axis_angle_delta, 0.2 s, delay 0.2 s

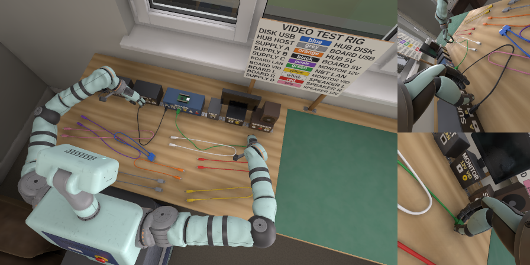R 566 -486 774, 2 -15 -99, 99 16 0, 12, tips 13 26 105, 20 52 105, 6 51 106. L 609 79 850, 6 0 -100, 0 100 0, 21, tips 13 -22 104, 20 -55 105, 6 -56 105. Base. Camera 174 -351 1792, 36 11 -93, 26 -97 -1

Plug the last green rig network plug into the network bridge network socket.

right position: 0.0 0.0 0.0; gripper: 0.0; thumb: 0.2 1.7 -0.6; index: -0.1 -0.6 -0.3; middle: -0.1 -0.8 -0.4
left position: 0.0 0.0 0.0; gripper: 2.1; thumb: 0.0 0.0 0.0; index: 0.0 -0.1 0.0; middle: 0.0 0.0 0.0
base: 0.0 0.0 0.0
